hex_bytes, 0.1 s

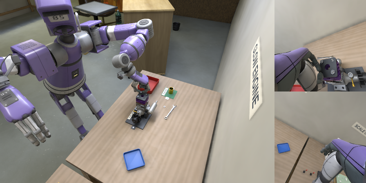R -312 412 299, 0 100 0, 79 0 -61, 96, tips 15 -12 123, 21 106 124, 4 106 125, -13 107 122. L 18 637 685, -1 100 -1, -100 -1 3, 0, tips 18 -36 106, 19 -57 108, 6 -44 63, -10 -43 56. Base. Camera 796, 0 68 74, 100 1 0

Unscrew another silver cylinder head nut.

8008008008008008000008008008008008008008008008008008008007FA8067FF804806564FFF800800800800800800800800800800800800800800800
